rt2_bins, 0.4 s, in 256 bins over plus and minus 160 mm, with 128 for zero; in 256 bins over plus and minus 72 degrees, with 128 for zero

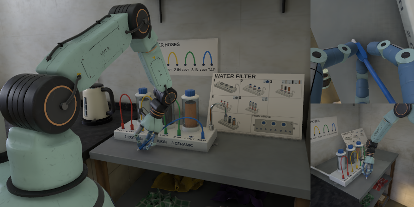R 470 251 28, -22 37 -90, 80 -45 -39, 16, tips 0 -16 146, 14 8 147, -14 8 147. Base. Camera -201 -546 495, 66 70 -27, 71 -70 -6

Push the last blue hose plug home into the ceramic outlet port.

0 128 128 128 128 128 128 244 128 131 127 123 124 126 132 126 125 128 128 128
